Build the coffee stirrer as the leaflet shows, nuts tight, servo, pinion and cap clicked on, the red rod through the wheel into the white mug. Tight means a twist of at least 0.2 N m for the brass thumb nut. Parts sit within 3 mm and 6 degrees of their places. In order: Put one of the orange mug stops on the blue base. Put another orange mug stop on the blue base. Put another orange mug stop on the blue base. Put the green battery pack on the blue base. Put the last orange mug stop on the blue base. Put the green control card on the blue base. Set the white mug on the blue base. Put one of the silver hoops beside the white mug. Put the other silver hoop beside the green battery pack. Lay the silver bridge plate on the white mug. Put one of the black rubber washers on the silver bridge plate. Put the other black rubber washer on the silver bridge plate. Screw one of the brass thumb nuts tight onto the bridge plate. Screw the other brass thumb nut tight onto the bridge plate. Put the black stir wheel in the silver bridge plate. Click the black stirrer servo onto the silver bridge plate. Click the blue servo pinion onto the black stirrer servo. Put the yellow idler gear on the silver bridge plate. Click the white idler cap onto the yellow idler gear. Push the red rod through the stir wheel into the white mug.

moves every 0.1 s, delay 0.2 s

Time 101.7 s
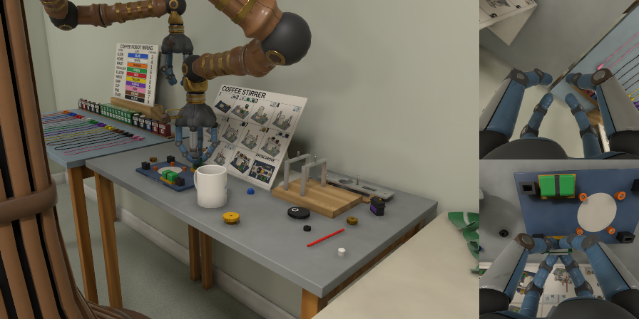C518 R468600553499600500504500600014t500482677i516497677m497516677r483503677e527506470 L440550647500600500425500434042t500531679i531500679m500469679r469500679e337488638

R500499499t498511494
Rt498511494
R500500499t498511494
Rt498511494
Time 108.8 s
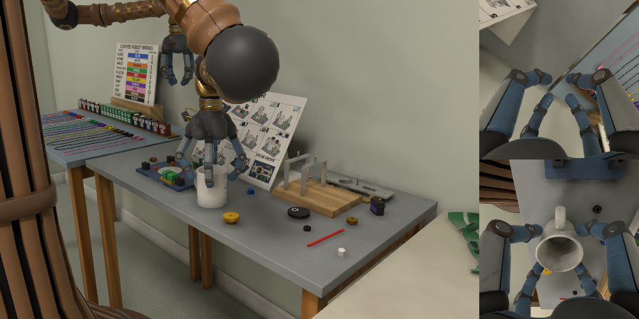C518 R484595501500600499600500500086t500447678i553500679m500553679r446500679e504514399 L441550647500600500425500434042t500531679i531500679m500469679r469500679e337488638

Rt500504500i495500500m500495500r504500500
Rt500504500i501500500m501500500r504500500
R499500499t500499500i501500500r504500500
Rt500503499i494500498m500493498r504500499
Rt500509497i484500496m500483495r512500496
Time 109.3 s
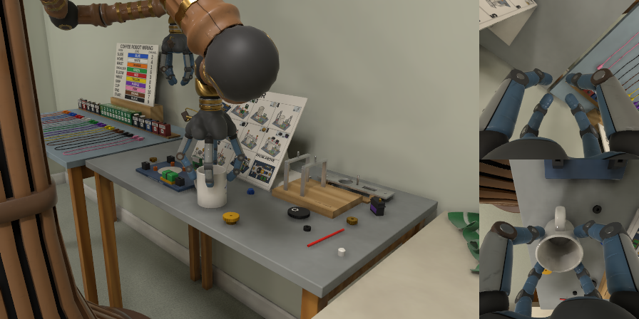C518 R484595501500600499600500500079t500452679i551500679m500550679r451500679e504514399 L440550647500600500425500434042t500531679i531500679m500469679r469500679e337488638

Rt500515495i477500492m500477492r521500492
Rt500515495i477500492m500477492r522500492
Rr521500493
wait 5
R498499500
hold
R499499499
hold
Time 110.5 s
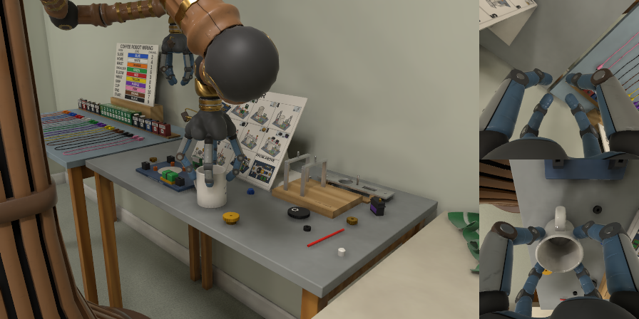C518 R484595501500600499600500500075t500453678i548500678m500548678r453500678e504514399 L441550647500600500425500434042t500531679i531500679m500469679r469500679e337488638

R499493501500499500500
R497483503500497500500
R490478513500490500500
R480479527500479500500
R474481537500471500500
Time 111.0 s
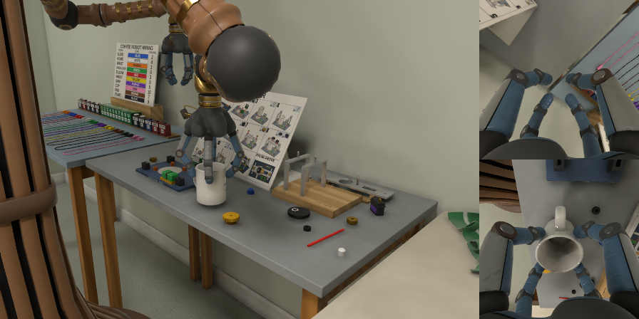C518 R484592502500600500600500502075t500453678i548500678m500548678r453500678e505514400 L441549647500600500425500434042t500531679i531500679m500469679r469500679e337488638

R472483540500469500500
R472483540500469500500
R473483538500470500500
R473484537501470500500
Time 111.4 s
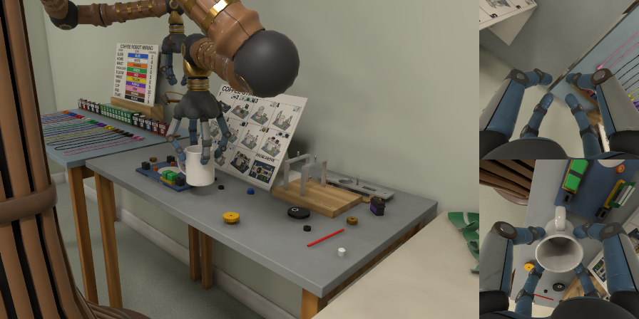C518 R474584516500600499591501540075t500453678i548500678m500547678r453500678e515516422 L441550647500600500425500434042t500531679i531500679m500469679r469500679e337488638

R473484536501470500500e512494562
R473483537501471500500e510491563
R473483538501470500500e506489563
R473486539501469501500e502487562
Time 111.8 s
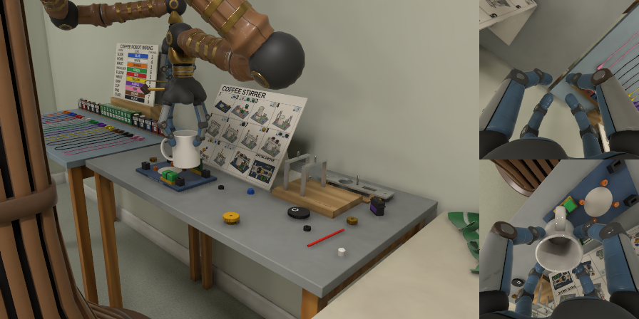C518 R461577533501600499563501578075t500453678i548500678m500547678r453500678e521516450 L440550647500600500425500434042t500531679i531500679m500469679r469500679e337488638

R472492539501468501500e499485560
R476504534501472500500e495488549
R484523522501482500500e493497527
R493535510501491501500e493505507
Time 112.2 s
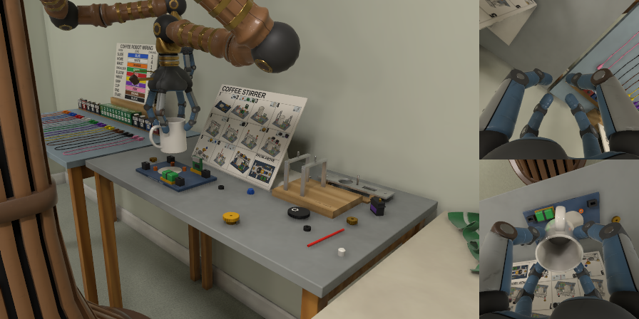C518 R449572551501600499519501598075t500453678i548500678m500547678r453500678e522510479 L440550647500600500425500434042t500531679i531500679m500469679r469500679e337488638

R499532501e495508496
R501521497
R501510498
hold
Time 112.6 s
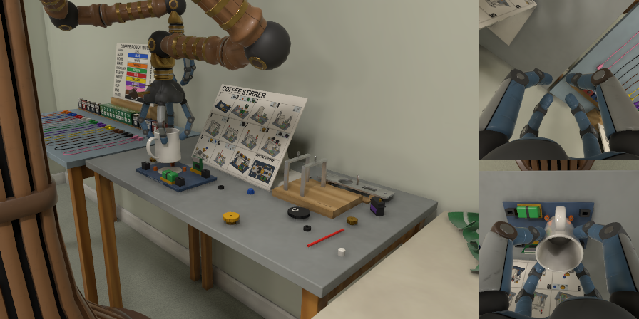C518 R444584558501600499500501600075t500453678i548500678m500547678r453500678e518511487 L440550647500600500425500434042t500531679i531500679m500469679r469500679e337488638

hold
hold
R501498498
Ri478499492r520501493
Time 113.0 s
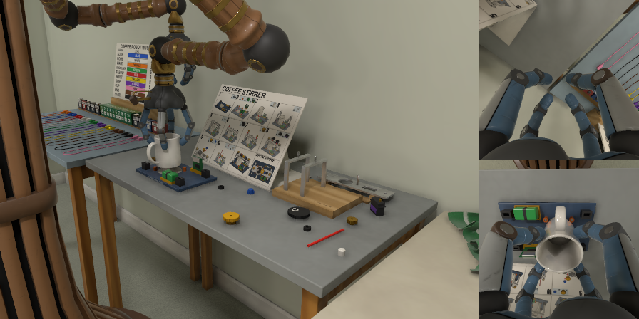C518 R444587558500600499501501600075t500453678i548500678m500547678r453500678e518512485 L440550647500600500425500434042t500531679i531500679m500469679r469500679e337488638

R501498497
R501498497
hold
R501499499
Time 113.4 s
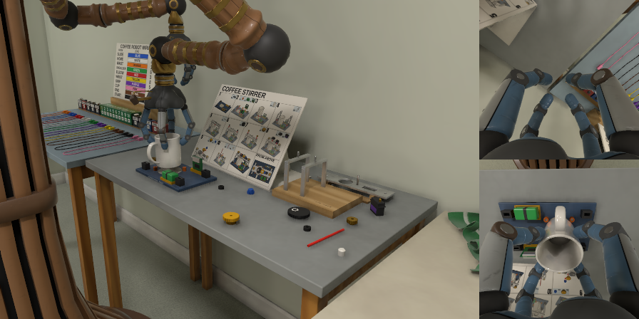C518 R444587558500600500501500600075t500453678i548499678m500547678r453500678e518512485 L440550647500600500425500434042t500531679i531500679m500469679r469500679e337488638

hold
hold
R500500499
R500502500501499500500
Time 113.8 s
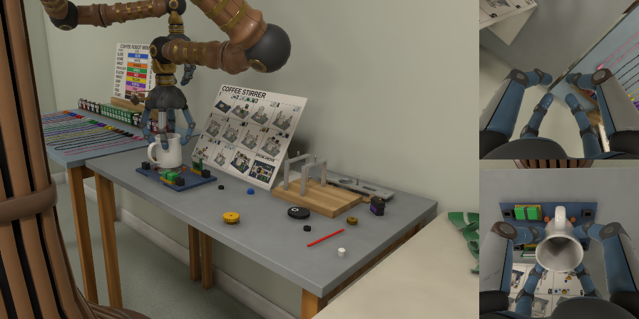C518 R445587558500600500501500600075t500453678i548499678m500547678r453500678e518512485 L440550647500600500425500434042t500531679i531500679m500469679r469500679e337488638

R501503500501498500500
R501503499
R500504498
R499504498
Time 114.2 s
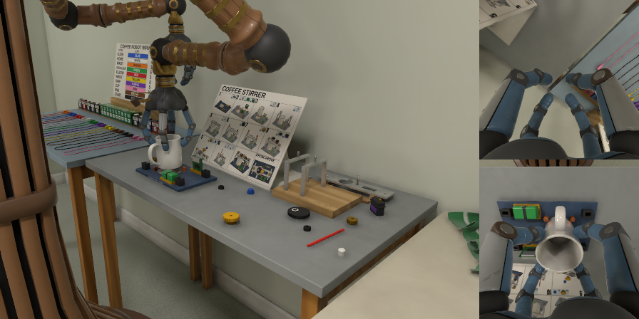C518 R445588558500600500500500600075t500453678i548499678m500547678r453500678e518512484 L440550647500600500425500434042t500531679i531500679m500469679r469500679e337488638

R500503499
R500503499
R500504498
R500504498
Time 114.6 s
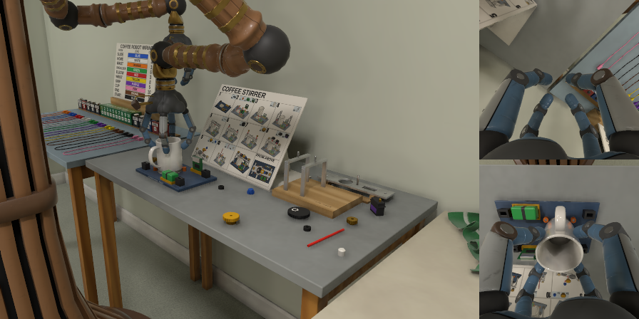C518 R445591558500600500500500600075t500453678i548499678m500547678r453500678e518512484 L440550647500600500425500434042t500531679i531500679m500469679r469500679e337488638

R500503499
hold
R500498499
hold
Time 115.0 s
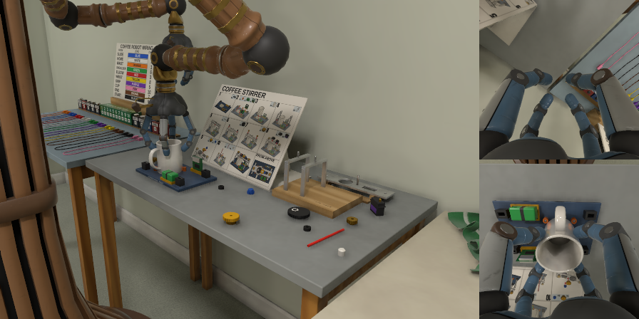C518 R445592558500600500500500600075t500453678i548499678m500548678r453500678e517513484 L440550647500600500425500434042t500531679i531500679m500469679r469500679e337488638

hold
Rm499477492
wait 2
R499498498t500512496i482499494m499482494r516501495
R499499498t500504498i493500498m500493498r506500498
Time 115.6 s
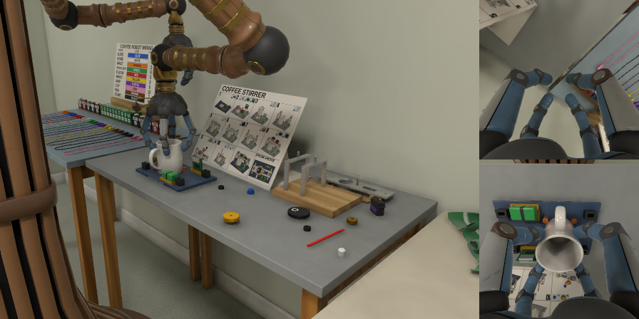C518 R445592558500600500500500600075t500453678i548499678m500547678r453500678e517513484 L440550647500600500425500434042t500531679i531500679m500469679r469500679e337488638

Rt500499500i501500500m500501500r499500500
Rt500499500i501500500m500501500r499500500
Rt500498500i501500500m500501500r499500500
R500498498t500498500i502500500m500502500r498500500
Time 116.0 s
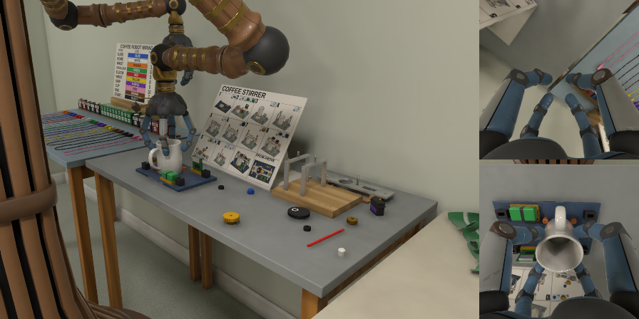C518 R445592558500600500500500600079t500451678i550500678m500550679r451500678e517513484 L440550647500600500425500434042t500531679i531500679m500469679r469500679e337488638

R500490498t500495500i505500500m500505500r495500500
R500482499t500494500i507500500m500508500r493500500
R500480499t500495500i505500500m500506500
R500482499m500503500
R501489499t500498500
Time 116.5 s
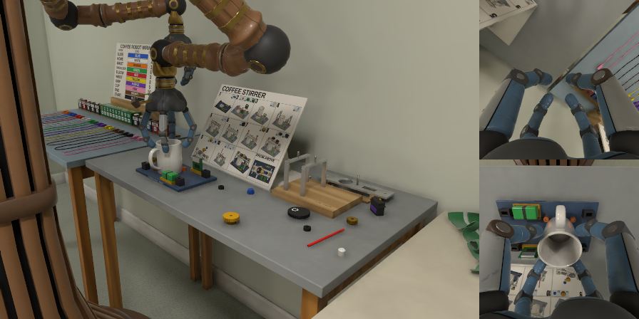C518 R445588558500600500500500600089t500446678i554500679m500555679r447500678e518512484 L440550647500600500425500434042t500531679i531500679m500469679r469500679e337488638

hold
hold
Rt500500501
hold
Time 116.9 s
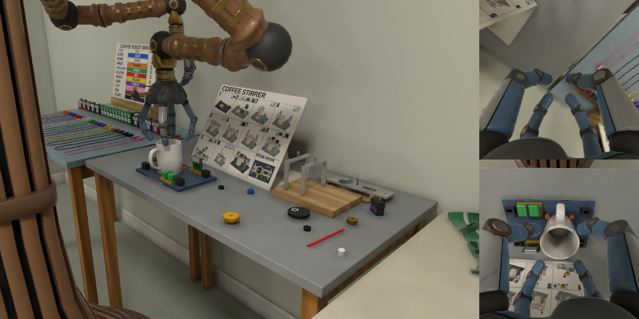C518 R445583558500600500500500600095t500443678i557500679m500557679r443500678e519511485 L440550647500600500425500434042t500531679i531500679m500469679r469500679e337488638

hold
R499500499
R498500499
hold
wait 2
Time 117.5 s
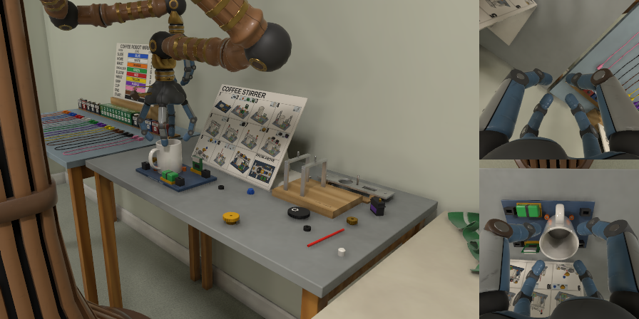C518 R445584558500600500500500600095t500443679i557500679m500557679r443500678e519511485 L440550647500600500425500434042t500531679i531500679m500469679r469500679e337488638

R511496494t500506500i495500501m500494500r505500501
R524491489t500512500i489500501m500489500r510500501
R535487484t500513500i488500500m500488500r512500500e522483474
R541485480t500513500i487500500m500488500r513500500e524479468
R544483479t500511500i487500500m500488500r513500500e523478464
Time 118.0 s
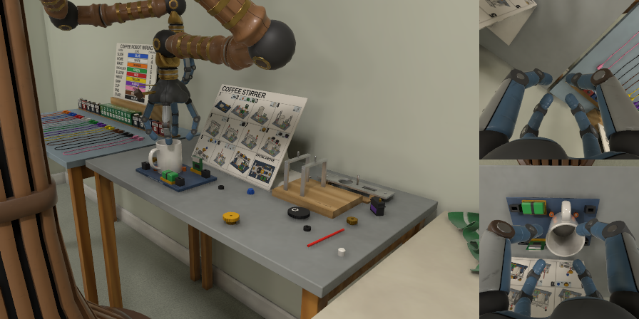C518 R450582556501600500500500600084t500449679i552500679m500552679r448500679e522509481 L440550647500600500425500434042t500531679i531500679m500469679r469500679e337488638

R545483479t500506500i494500500m500495500r505500500
R545484479t500503500i494500500m500494500r505500500
R545484479t500503499i495500499m500496499r504500499
R545483479t500507498i490500497m500491497r510500497
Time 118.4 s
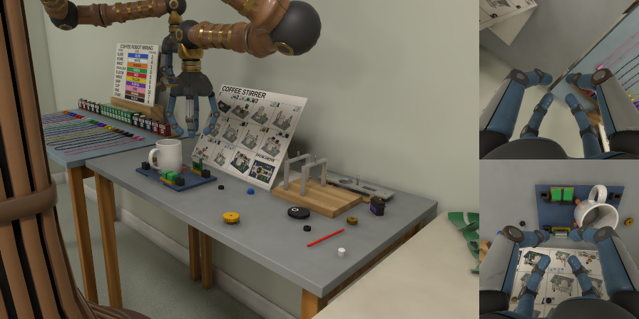C518 R469575548500600501500499600056t500464679i538500680m500539679r462500679e532500465 L440550647500600500425500434042t500531679i531500679m500469679r469500679e337488638

R545483480t500500499i499500500m500498500r501500500e512475465
R546483480t500498501e510475466
R545484479i504500501e508475467
R544484479
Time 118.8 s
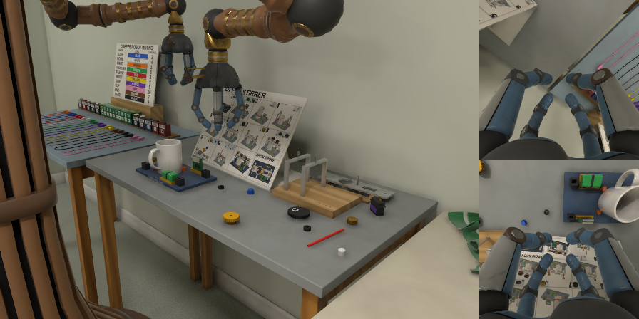C518 R490567539500600501499499600045t500468678i531500678m500533677r468500678e538490447 L440550647500600500425500434042t500531679i531500679m500469679r469500679e336488638

R545483479m500501500
R545483480
R545484480
R545484479
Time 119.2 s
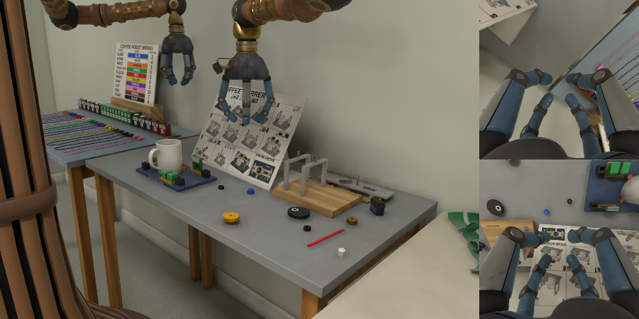C518 R510560531500600501500499600050t500465679i535500679m500535679r465500679e541479431 L441550647500600500425500434042t500531679i531500679m500469679r469500679e337488638

R545486479e499480478
R546489479
R545493479
R545502480500500500500
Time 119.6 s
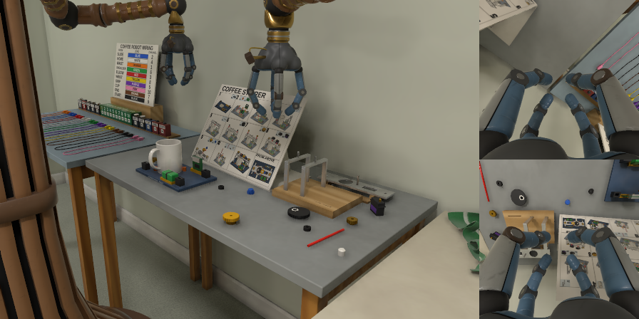C518 R531553522500600501500499600051t500465679i535500679m500535679r465500679e540471418 L441549647500600500425500434042t500531679i531500679m500469679r469500679e337488638

R541514481
R529530486e497509499
R516542492e497517505
R505548497e496524508
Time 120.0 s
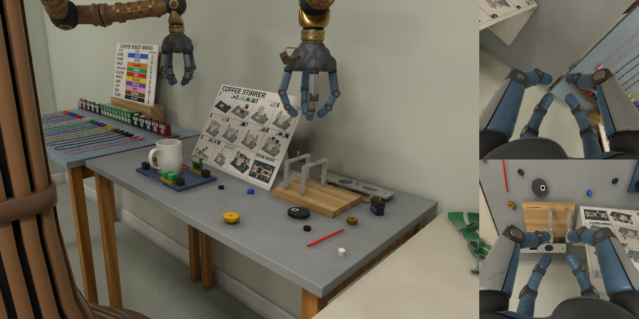C518 R551555513499600500499500600051t500465679i535500679m500535679r465500679e538468410 L441549647500600500425500434042t500531679i531500679m500469679r469500679e337488638

R499548500e495526510
R497539501e496522510
R497527500
R498513499
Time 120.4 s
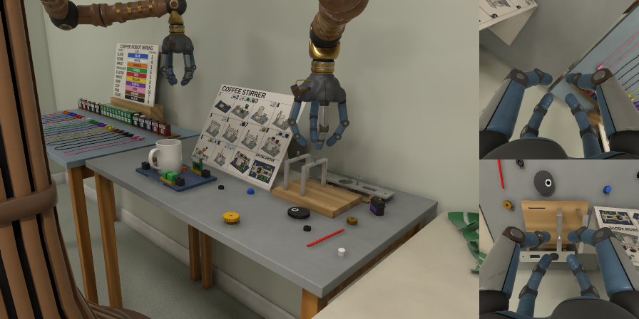C518 R556575511499600500499500600051t500465679i535500679m500535679r465500679e536477412 L441549647500600500425500434042t500531679i531500679m500469679r469500679e337488638

R498503500
hold
hold
hold
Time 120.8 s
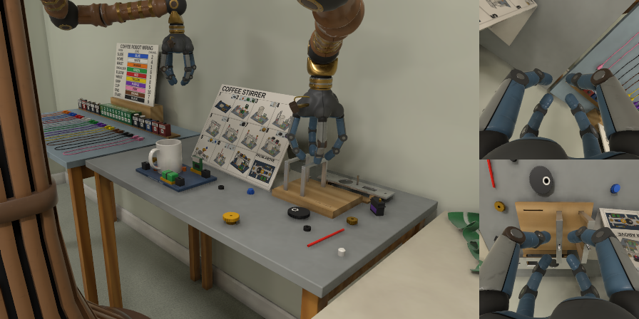C518 R556583511500600500499500600051t500465679i535500679m500535679r465500679e535481413 L441549647500600500425500434042t500531679i531500679m500469679r469500679e337488638

hold
hold
R499498500
hold
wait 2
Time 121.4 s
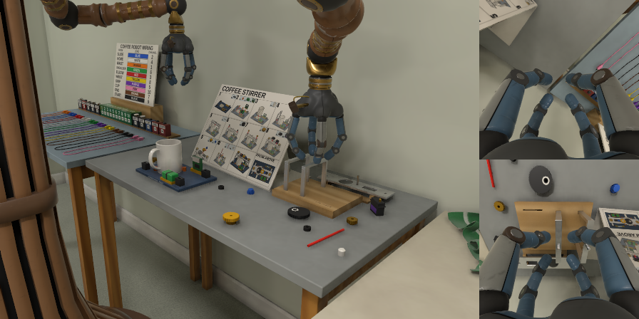C518 R555583512500600500499500600051t500465679i535500679m500535679r465500679e535481413 L441549647500600500425500434042t500531679i531500679m500469679r469500679e337488638

R500505500t500506500i495500500m500495500r505500500
R501511501499501500500
R501513501t500506500i495500500m500495500r506500500
R499511500t500506500i495500500m500495500r506500500
R498506500t500506500i495500500m500495500r506500500
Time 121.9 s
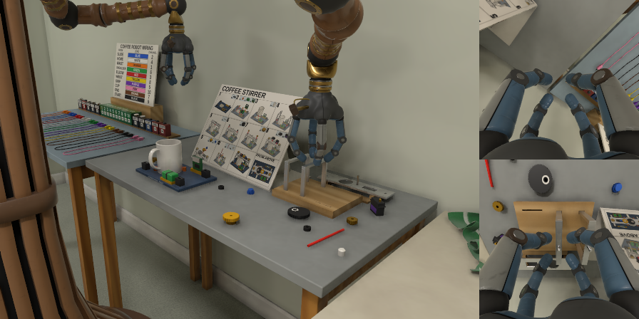C518 R556585512500600500500500600043t500470679i532500679m500532679r468500679e535483415 L441549647500600500425500434042t500531679i531500679m500469679r469500679e337488638

Rt500506500i495500500m500495500r506500500
R499499499t500506500i494500500m500495500r506500500
Rt500506500i494500500m500495500r506500500
Rt500506500i494500500m500495500r506500500
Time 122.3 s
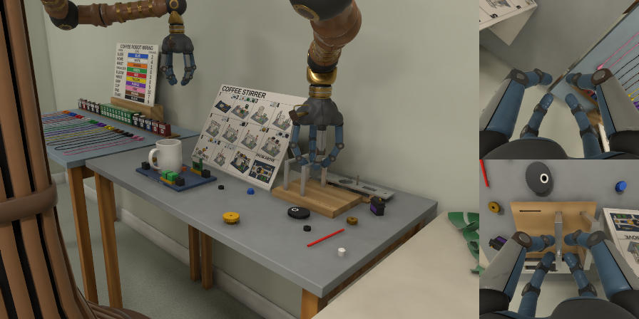C518 R556589512500600499500501600030t500477679i526500679m500526679r475500679e534485416 L441549647500600500425500434042t500531679i531500679m500469679r469500679e337488638

Rt500501499i499500499m500494499r506500499
Rt500503499i497500499m500498499r502500499
Rt500509496i489499495m499491495r509500495
Rt500514493i481499490m499483491r516501491
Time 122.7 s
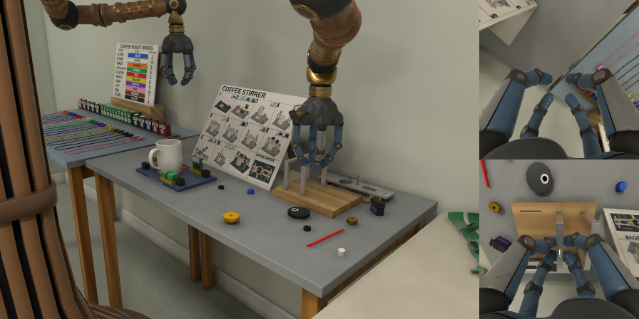C518 R556588512500600499500501600021t500481680i523500680m501522680r481500680e534485415 L441549647500600500425500434042t500531679i531500679m500469679r469500679e337488638

R499499500t500517490i476498486m499478487r521501487
Rm497479488r518503490
Ri479494488m494481489r514505492
Ri480492488
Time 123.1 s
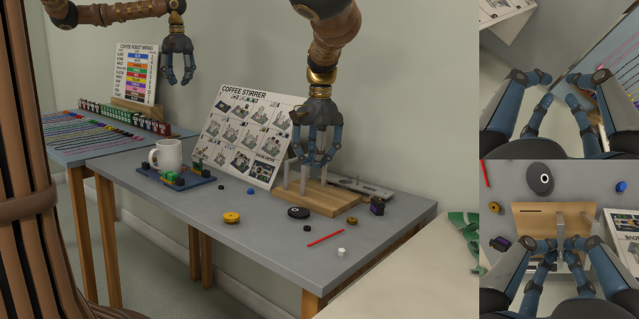C518 R556589512500600499500501600014t500485678i518504678m504518677r487497676e534485416 L441549647500600500425500434042t500531679i531500679m500469679r469500679e337488638

Ri480491488m493481489r513506492
Lt500501500i501500501r499500501
Rt501514492i480489488m492481489r513507492 Lt500511504i516500505m500489504r484500505
Lt500532507i551500507m500463508r449500507
Lt500555505i592500491m500440504r408500491
Rt501514492i480488488m491482489r513509492 Lt500560498i590500478m500436496r410500478
Lt500542493i556500477m500456492r444500477
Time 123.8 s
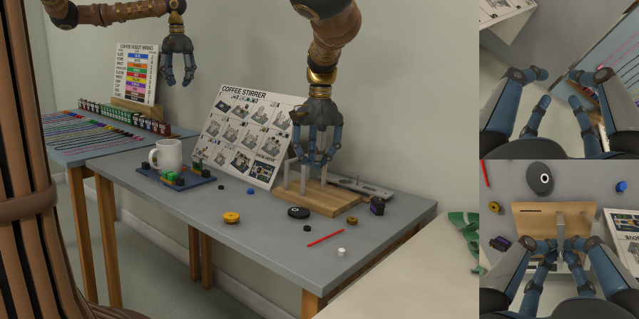C518 R556589512500600499500501600013t500485678i518504678m504518677r487497676e534485416 L441549647500600500425500434070t500545683i550500685m500456684r450500685e337488638

Rt501514491i480486488m490482489 Lt500523494i523500485r477500485
Rt501514491r513510492 Lt500511496i511500491r488500491
Rt501515491i480485488 Li509500493r491500493
Rt501515492m489482489r513511492 Lt500502499i506500495r494500495
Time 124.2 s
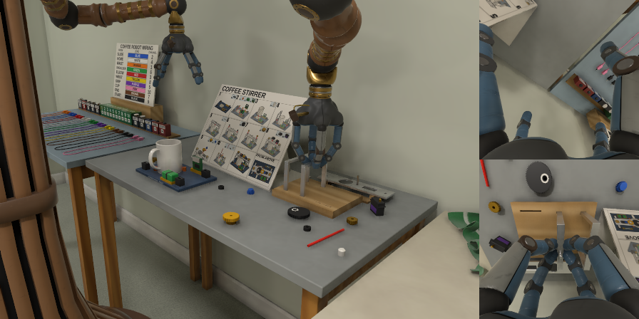C518 R556589512500600499500501600014t500485678i518504678m504518677r487497676e534485416 L441549647500600500425500434194t500606680i637500665m500393680r363500665e337488638

R499497500t501515492 Lt500492500m500503500
R499486500t502515491r513512492 Lt500485500m500509500
R499473499t502515491e505486497 L499498499t500487500m500512500
R499459499t502515491m488481488r513513492e507478496 Lt500491500m500511500
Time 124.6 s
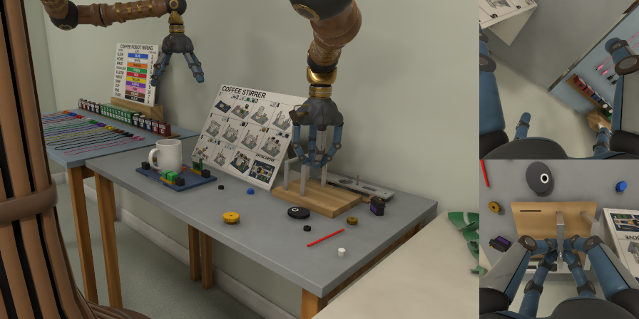C518 R556588512500600499500501600014t500485679i518504678m504518677r487497676e534484416 L441549647500600500425500434195t500609679i644500660m500392679r355500659e337488638

R498450500t502515491e507476495 Lt500494500m500511500
R496448500t502515491e507475496 L498499500t500495500m500511500
R491449501t502515491e507475497 Lt500495500m500511500
R480454503t502515491m488481489e506479499 L499499500t500494500m500511500
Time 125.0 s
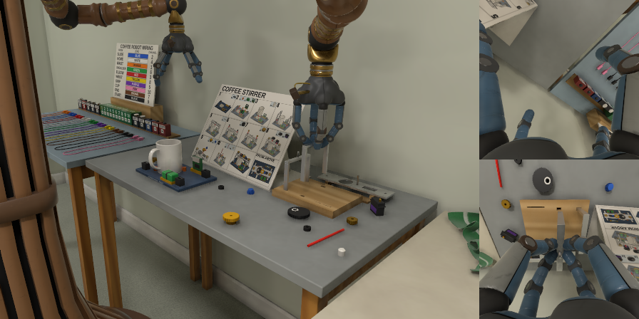C518 R556572512500600500500500600014t500485678i518504678m503518677r486498677e537476412 L441549647500600500425500434167t500593679i642500661m500407679r357500660e337488638

R467462505t502515491e504487501 Lt500493500m500512500
R456474507t502515491m487481489e504493505 Lt500492500m500512500
R450485508t502515491m487481488e504499509 Lt500492500m500512500
R448494509t502515491r514513491e504506512 Lt500492500m500512500
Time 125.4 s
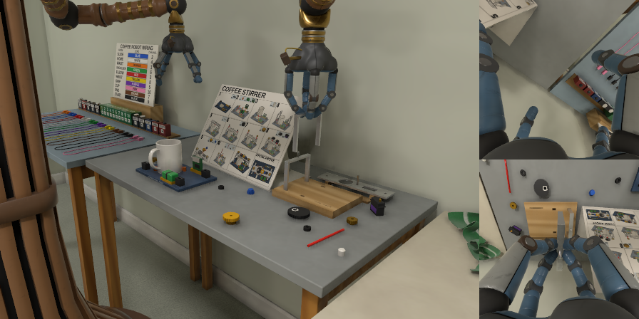C518 R547552513500600500500500600014t500485678i518504678m503518677r486498677e538467410 L441549647500600500425500434145t500586679i642500661m500421679r357500660e337488638

R447499509t502515491e504509516 Lt500492500m500512500
R447502508t502515491m487481488 Lt500492500m500512500
R447504509t503515491 Lt500491500m500512500
R447505510t503515491 Lt500488500m500512500
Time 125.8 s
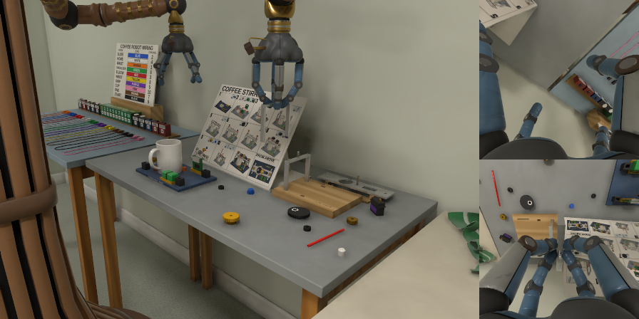C518 R525548517500600500500500600014t500485678i517504678m502518678r486497677e540468414 L441549647500600500425500434120t500575679i642500661m500436679r357500660e337488638

R448505513t503515491i481485488 Lt500488500m500512498
R449505515t503515491 Lt500488500m500512493
R450505518t503515491e503518543 Lt500488500m500512490
R452505521t503516491e501518549 Lt500488500m500511488
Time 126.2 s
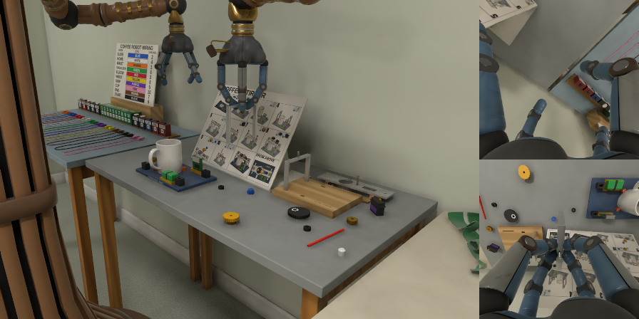C518 R502550522500600500501500600014t500485678i517504678m502518678r486497677e541476426 L441549647500600500425500434092t500562679i642500661m500450679r357500660e337488638

R453505524t503516491e498521552 Lt500488495m500512491
R455505526t503516491e494522554 Lt500488489m500511494
R456505528t503516490m487481488e491520556 Lt500489487m500509497
R457505531t503516490e488518557 Lt500489490
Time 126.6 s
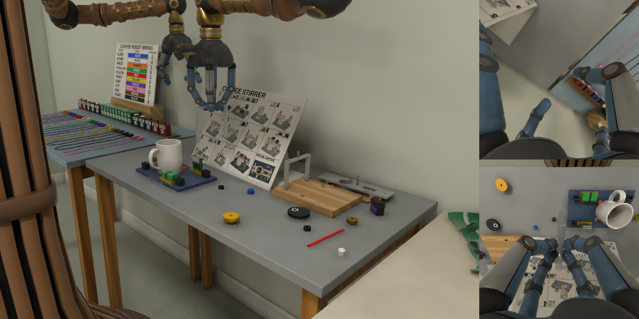C518 R480553531500600499500501600014t500485679i517504678m502518678r486497677e541484447 L440549647500600500425500434060t500546678i642500661m500466665r357500660e337488638

R459505533501501501500t503516490e484516556 Lt500490495m500503500
R461504533t503516490 Lt500493498
R461504533t503516490 Lt500495499
R461505533t503516490 Lt500499501
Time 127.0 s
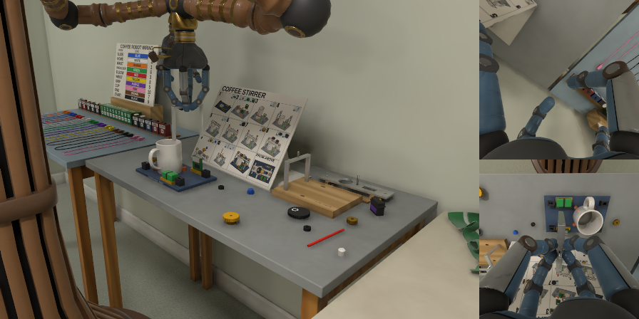C518 R461556545500600499501501600013t500485678i517504678m502518678r486497677e535492473 L440549647500600500425500434036t500531664i642500661m500475663r357500660e337488638

R461507533t503516490e474508548 Lt500504500i503500497m500507496r499500499
R463513532t503516490e474507543 Lt500498500m500500499r496500496
R467520529t503516490 Lt500497499m500498501r496500496
R478531521t503516490 Li503500497
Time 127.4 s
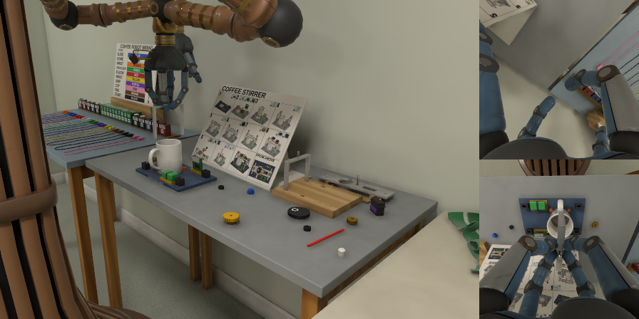C518 R444558560500600499501501600013t500485678i517504678m502518678r486497677e524498496 L440549647500600500425500434032t500528664i641500662m500477662r357500660e337488638

R488540510t503516490 Li503500497
R496537503t503516490e492512497 Li503500497
R500527499t503516490 Li503500497
R502513498t503516490 Li503500497
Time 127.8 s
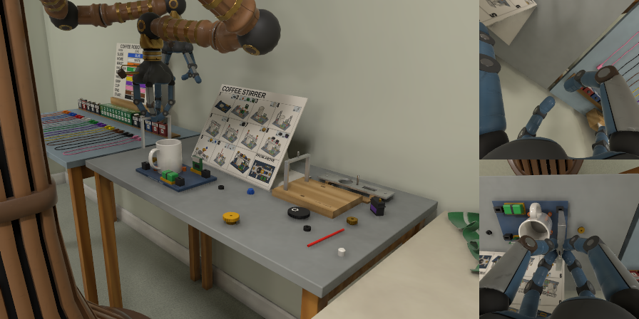C518 R432572570500600498501502600013t500485678i517504678m502518678r486497677e513504505 L440549647500600500425500434030t500525663i639500663m500475663r357500660e337488638

R501503498t503516490 Li504500496
Rt503516490
Rt503516490 Li506500495
Rt503516490
